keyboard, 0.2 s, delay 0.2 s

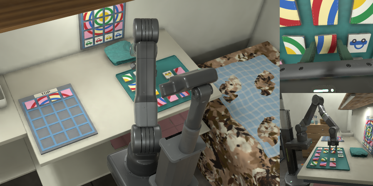R 134 1452 1418, 0 100 0, -53 0 85, 50. Base. Camera 1473, 5 74 68, 100 -7 0

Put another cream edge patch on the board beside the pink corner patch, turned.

> r14 x3
